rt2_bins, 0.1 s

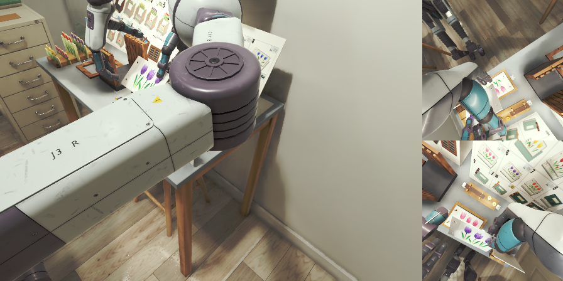R 710 167 178, -73 -9 -68, 67 10 -74, 0, tips 21 48 153, 34 66 155, 9 67 153. L 646 281 210, 64 9 -76, 76 10 65, 119, tips 21 14 152, 30 -128 154, 6 -131 154. Base. Camera 369 -446 578, 48 54 -69, 78 -62 6

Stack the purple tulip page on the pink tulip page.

0 128 128 128 128 128 128 255 128 128 128 128 128 128 128 128 128 128 126 125 128 128 129 0 128 128 128 128 128 128 128 128 128 128 128 128
